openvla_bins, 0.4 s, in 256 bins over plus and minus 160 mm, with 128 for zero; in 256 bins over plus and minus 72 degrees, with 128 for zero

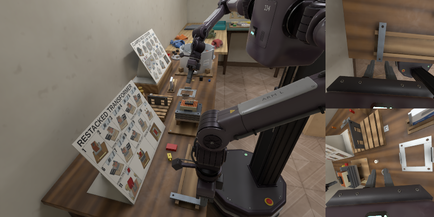R 155 -164 1094, -25 96 14, 35 -5 94, 21. L 133 281 580, 6 82 57, 28 -56 78, 28. Base. Camera 629, -6 -82 -57

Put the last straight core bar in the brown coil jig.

129 109 158 152 129 112 48 128 128 128 128 128 128 66 128 128 128
